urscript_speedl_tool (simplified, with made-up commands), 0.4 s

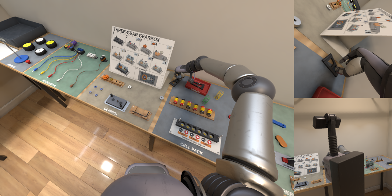R 205 552 532, 9 99 11, -78 0 63, 7, tips 13 25 104, 13 53 105, 5 37 63, -8 34 56. Base. Head 0 56. Camera 618, 0 83 56, 100 0 0

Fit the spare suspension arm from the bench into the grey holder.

speedl(in_tool([0.006, -0.001, 0.044, 0.00, 0.04, 0.01]), a=5)
rq_move(232)
set_thumb([0.000, 0.000, 0.000])
set_index([0.000, 0.000, 0.000])
set_middle([0.000, 0.000, 0.000])
set_ring([0.000, 0.000, 0.000])
set_base([0.000, 0.000, 0.000])
set_head([0.00, 0.00])
